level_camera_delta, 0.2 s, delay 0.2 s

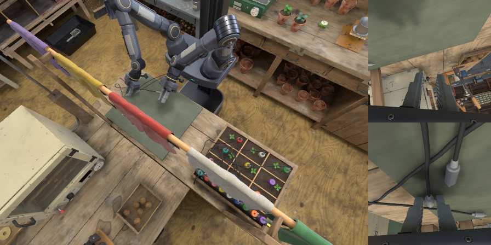R -432 989 629, -50 77 -40, 62 0 -79, 20. L -173 865 497, -46 56 -68, 65 -31 -70, 19. Base. Camera 1018, -5 92 38, 100 5 0

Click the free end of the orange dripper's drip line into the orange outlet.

R500501499500500500480 L500500500 B500500500
